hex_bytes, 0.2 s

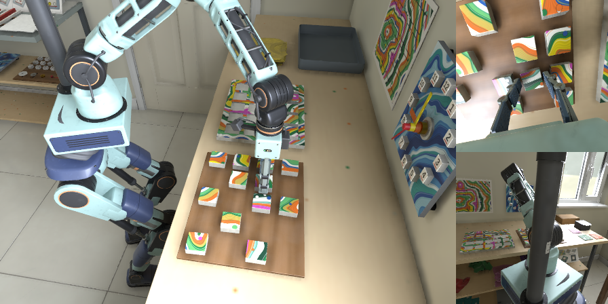R 96 670 573, 1 100 0, 12 0 99, 57. Camera 712, 0 70 71, 100 1 0

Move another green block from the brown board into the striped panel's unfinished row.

8057FE831800800800B23
